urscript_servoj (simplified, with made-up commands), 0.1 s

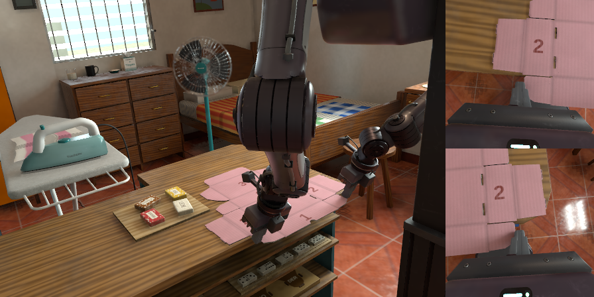R joints -9 37 -68 93 29 -46 49, 253 -149 14, 41 -3 -91, 1 -100 4, 0. L joints -30 32 -39 96 22 -37 34, 248 203 15, 41 5 -91, 3 -100 -4, 0. Torso joints 925. Base. Camera -380 659 553, 80 -48 -35, -54 -84 -9
right: servoj([-0.1615, 0.6512, -1.1931, 1.6292, 0.5015, -0.8025, 0.8608])
right: rq_move(255)
left: servoj([-0.5204, 0.5593, -0.6835, 1.6748, 0.3862, -0.6439, 0.5989])
left: rq_move(255)
set_torso([0.925])
set_base([0.000, 0.000, 0.0000])

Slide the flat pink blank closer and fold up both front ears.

right: servoj([-0.1452, 0.6375, -1.1821, 1.5938, 0.4648, -0.7918, 0.8635])
right: rq_move(254)
left: servoj([-0.4977, 0.5404, -0.6849, 1.6372, 0.3765, -0.6456, 0.5961])
left: rq_move(254)
set_base([0.000, 0.000, 0.0001])
